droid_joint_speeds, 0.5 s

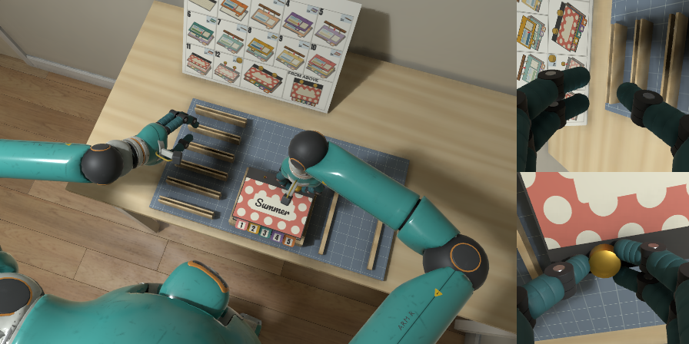R joints 85 51 -75 104 -95 84 169, 444 -123 902, 1 -1 -100, 14 99 -1, 17, tips 0 -18 145, 12 16 146, -12 15 146. L joints 56 70 -52 137 36 -63 79, 467 147 975, 69 -33 -64, -69 -2 -73, 20, tips 0 19 146, 12 -18 147, -12 -18 147. Torso joints 479. Base. Camera 164 -121 1839, 29 10 -95, 31 -95 0

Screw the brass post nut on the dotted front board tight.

[0.00, 0.00, 0.00, -0.01, 0.01, -0.01, -0.53, 0.85, 0.000, -0.014, 0.004, 0.000, 0.014, 0.004, 0.000, 0.012, 0.003, 0.00, 0.00, 0.00, 0.00, 0.00, 0.00, 0.00, 0.84, 0.000, 0.000, 0.000, 0.000, 0.000, 0.000, 0.000, 0.000, 0.000, 0.000, 0.000, 0.000, 0.000]
